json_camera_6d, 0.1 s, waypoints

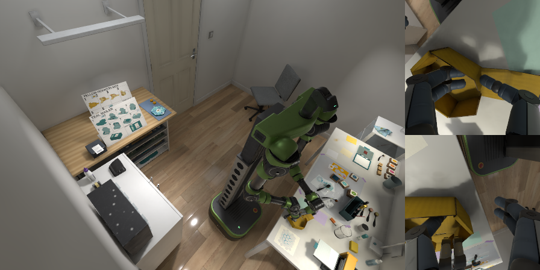R 685 628 1517, 3 38 93, -50 -80 34, 82, tips 0 -51 145, 12 48 147, -12 48 146. L 794 646 1528, -40 63 67, 90 14 40, 21, tips 0 20 129, 12 -18 130, -12 -18 130. Base. Camera 2278, 10 -65 -76
{"right": {"position": [0.685, 0.628, 1.517], "rotation": [-0.865, 0.472, -0.168, -0.501, -0.797, 0.338], "gripper": 0.082, "thumb": [0.000, -0.051, 0.145], "index": [0.012, 0.048, 0.147], "middle": [-0.012, 0.048, 0.146]}, "left": {"position": [0.794, 0.646, 1.528], "rotation": [-0.160, -0.765, 0.624, 0.905, 0.140, 0.403], "gripper": 0.021, "thumb": [0.000, 0.020, 0.129], "index": [0.012, -0.018, 0.130], "middle": [-0.012, -0.018, 0.130]}, "base": [0.000, 0.000, 0.000]}

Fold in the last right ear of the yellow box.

{"right": {"position": [0.682, 0.630, 1.521], "rotation": [-0.871, 0.461, -0.173, -0.492, -0.813, 0.312], "gripper": 0.082, "thumb": [0.000, -0.051, 0.147], "index": [0.012, 0.048, 0.147], "middle": [-0.012, 0.048, 0.147]}, "left": {"position": [0.784, 0.648, 1.526], "rotation": [0.022, -0.764, 0.645, 0.917, 0.273, 0.292], "gripper": 0.020, "thumb": [0.000, 0.020, 0.129], "index": [0.012, -0.018, 0.130], "middle": [-0.012, -0.018, 0.130]}, "base": [0.000, 0.000, 0.001]}
